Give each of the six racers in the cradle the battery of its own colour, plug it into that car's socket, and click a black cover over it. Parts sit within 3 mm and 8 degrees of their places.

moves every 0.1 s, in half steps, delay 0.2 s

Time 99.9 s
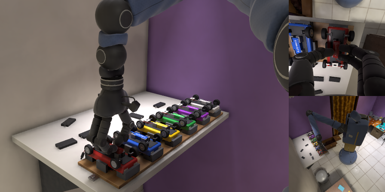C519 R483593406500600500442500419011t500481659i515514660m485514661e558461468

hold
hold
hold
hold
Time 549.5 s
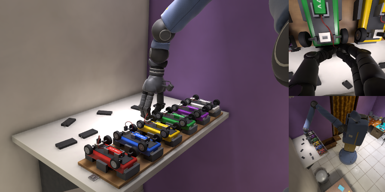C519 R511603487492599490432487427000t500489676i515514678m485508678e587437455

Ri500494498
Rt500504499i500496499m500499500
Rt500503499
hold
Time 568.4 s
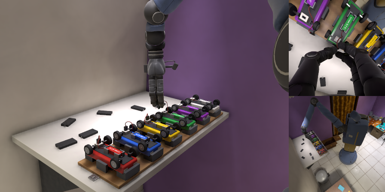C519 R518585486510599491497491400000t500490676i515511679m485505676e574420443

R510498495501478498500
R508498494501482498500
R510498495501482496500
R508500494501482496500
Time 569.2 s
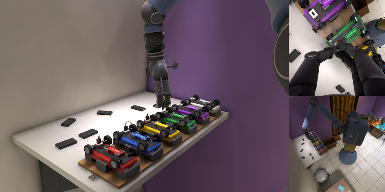C519 R522586485517598495525490404000t500490676i515511679m485505676e566416440

hold
R502496499
hold
hold
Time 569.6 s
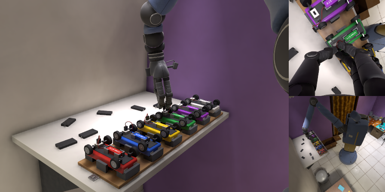C519 R522587485518598496528491404000t500490676i515511679m485505676e564416439

hold
hold
R501498498
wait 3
R504498499499500498500
R504500501497500495500
R504502501497502495500
R504502499499502496500
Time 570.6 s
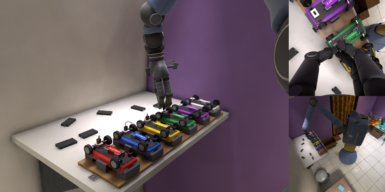C519 R522587485519598495528490404000t500490676i515511679m485505676e562416440

hold
R502496499
hold
hold
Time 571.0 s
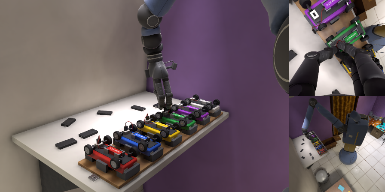C519 R523588485522597494526488404000t500490676i515511679m485505676e561417440

R501498496
hold
hold
R503498497
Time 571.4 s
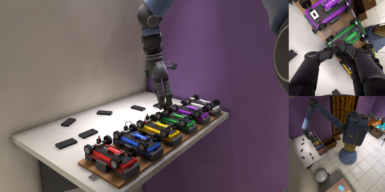C519 R522588485522597494527488404000t500490676i515511679m485505676e561417440

hold
R502500499
hold
hold
hold
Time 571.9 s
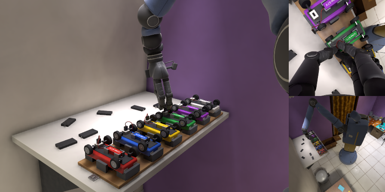C519 R523588485522597494527488404000t500490676i515511679m485505676e561417440

R501498498
hold
R500498500
hold
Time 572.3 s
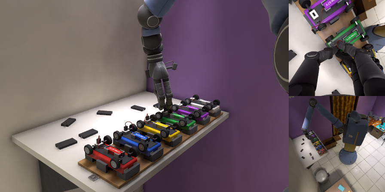C519 R522588485522597494527488404000t500490676i515511679m485505676e561417440

hold
hold
R501498498500502500500t500509496i500488495m500496498
R500498500500504500500t500511494i500486494m500494497
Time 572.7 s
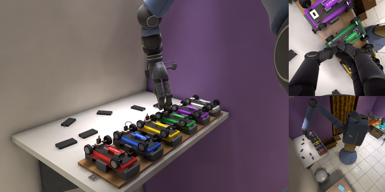C519 R522588485522597494527488404000t500490676i515511679m485505676e561417440

R500498500500506500500t500512494
R500498500500506500500t500511495
hold
hold
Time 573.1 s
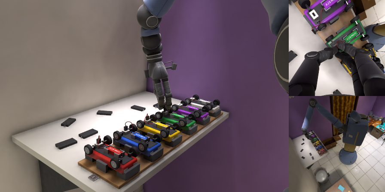C519 R522588485522597493523488404000t500491675i515511679m485504675e561418441

hold
R502500501500502500500t500517491i500481491m500490496
R502500501500504500500t500521488i500478489m500487494
R500500500499504502500
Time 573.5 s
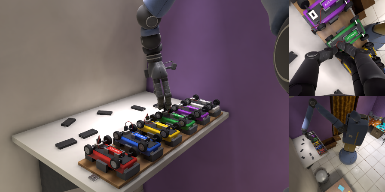C519 R522588485522597493522488403000t500492675i515511679m485503675e561418441

R500500500501504502500
hold
Ri500478490
R501500498500500500500
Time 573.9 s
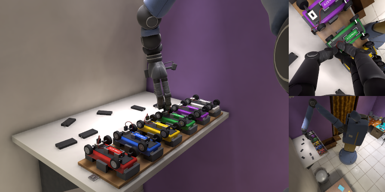C519 R522588486521597492519488403000t500492675i515510679m485502675e562419442

hold
Rt500524486i500475488m500486493
R502502499t500528482i500471485m500483490
R502502499502502501500t500529482m500482490
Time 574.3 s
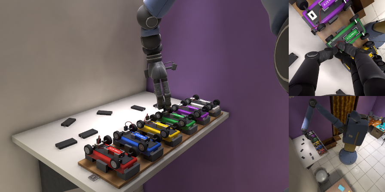C519 R522588486522597492519487403000t500492675i515510679m485502675e561419442

R502504499
R502504499499502502500e495510509
R501504498499502502500
R501504498
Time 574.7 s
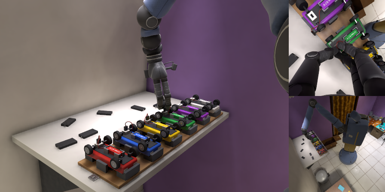C519 R522588486522597492518488402000t500493674i515510679m485501674e561419442

hold
hold
R502506499
R502508499
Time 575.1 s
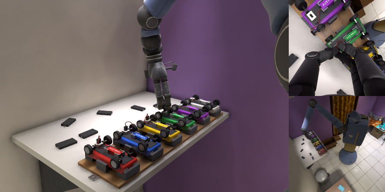C519 R522589485522597492517488402000t500493674i515510679m485501674e561419442

R503510497
hold
R502510499
hold
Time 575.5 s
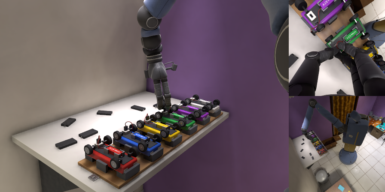C519 R522589485522597492517488402000t500493674i515511679m485501674e561419442

hold
R502510499500504500500
R502510499499510502500
R502510499499512502500
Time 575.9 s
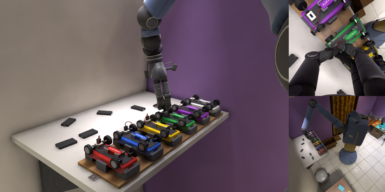C519 R522589486522597491516488402000t500494674i515511679m485501674e560419442

R504510499501512502500
hold
hold
R502512499498500499500
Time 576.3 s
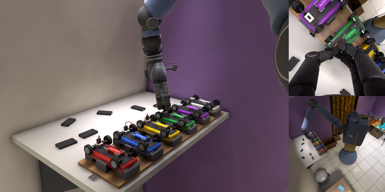C519 R522589486521597490509488401000t500494674i515511679m485501674e563420443

R502514499
R502516499499500498500
R502516499
R502516499
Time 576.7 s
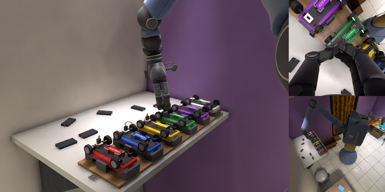C519 R522589486522597489509487401000t500494674i515511679m485501674e561421444

R503512497499500502500
hold
hold
R505504497489500509500t500523486i500473487m500486492
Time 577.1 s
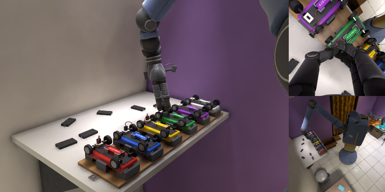C519 R522590486523597488509486401000t500494674i515511679m485501674e560422444

R506500500478500516500t500518490i500477490m500490495
R508500500475500522500t500513493i500482492m500494497
R508498500477500522500t500510496i500485494m500497499
R504498499485500514500t500508497i500486495m500498500
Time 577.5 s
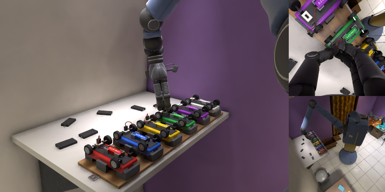C519 R522590486516596478510477403000t500493674i515511679m485501675e568424447

R503500497t500507498i500488496m500499500
Rt500506498m500499500
Ri500489496
R502498499t500506498m500499500
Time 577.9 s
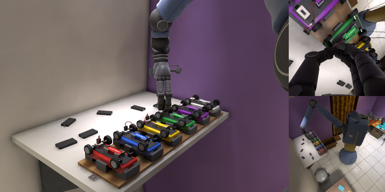C519 R522590486508595470512469406000t500492675i515511679m485503676e573426449

R502498499
hold
hold
R502496499
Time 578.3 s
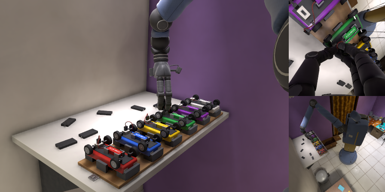C519 R522589486508595470512469406000t500492676i515511679m485503676e573426448

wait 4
R501500496t500505498i500491496m500501500
R502502494t500498499i500497497m500506501
Rt500492501i500504499m500512502
Rt500490501i500506499m500513502
Rt500490501i500507499
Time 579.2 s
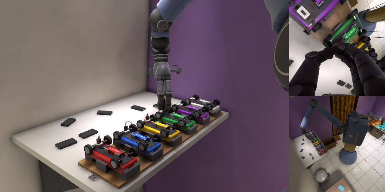C519 R522590486508595470512469406000t500491675i515511679m485506676e573426449

Rt500490502i500505500
Rt500491502i500502500
Rt500498501
Rt500502500i500499500
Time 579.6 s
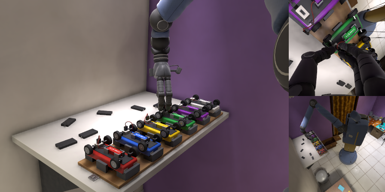C519 R522590486508595470512469406014t500480677i515518678m485517678e574426449

hold
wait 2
R502494499
R502490499
R501488498
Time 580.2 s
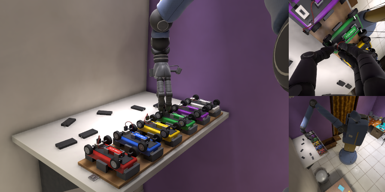C519 R522590486508595470512469406013t500481677i515517678m485517678e574426449

R501486498
R501488498
hold
hold
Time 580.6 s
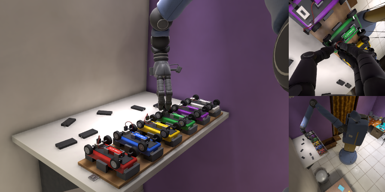C519 R522588486508595470512469406013t500481677i515517678m485517678e574425448

R502496499i500501500m500501500
R497490495
R492480493
R489472495
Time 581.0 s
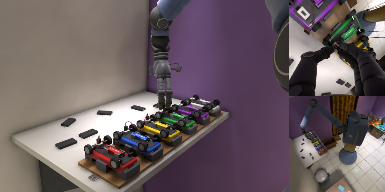C519 R522587486508595470512469406014t500481677i515517678m485518678e574424447

R485468500
R477468514
R471472527500504500500
R479494535507518496500
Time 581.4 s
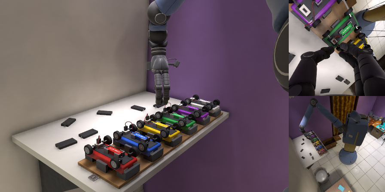C519 R518581487508595470512469406014t500481677i515518678m485518678e573422445

R491516537516534495500
R497528537521544494500
R499530537522546496500
R495530538524548497500
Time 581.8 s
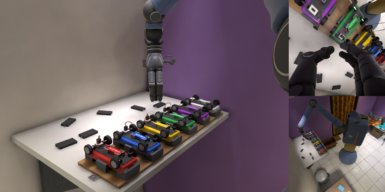C519 R515584495506597477490478403014t500481677i515518678m485518678e574426449

R495530538523548499500
R497530539521548500500
R498530535520546502500e511536524
R498524529516538501500
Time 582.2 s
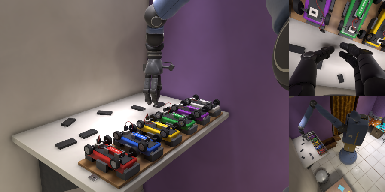C519 R513592505501600493453494412014t500481677i515518678m485518678e580433454

R498514520512526502500
R499506510508514502500
hold
R503496497
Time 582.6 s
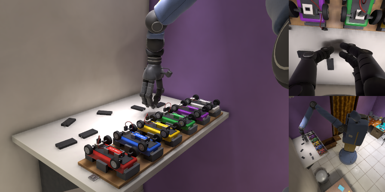C519 R512595510500600500438500421014t500481677i515518678m485518678e582436456

hold
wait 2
Rt500492500i500508500m500508500
R501494498
hold
